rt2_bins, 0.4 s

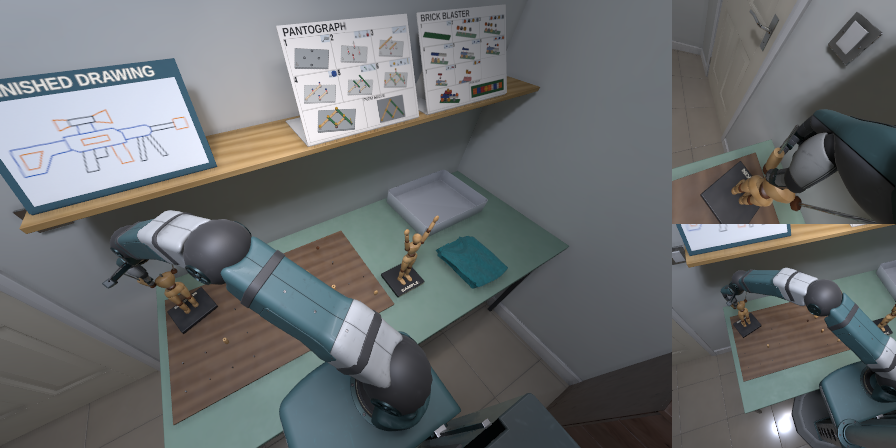R 626 461 281, -7 0 -100, 82 57 -6, 13, tips 15 27 125, 16 67 125, 6 43 73. Base. Head -28 47. Camera 11 137 947, 61 -32 -73, -46 -89 0

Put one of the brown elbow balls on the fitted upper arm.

0 110 79 143 131 129 114 221 128 128 128 128 128 128 128 128 128 128 128 128 128 128
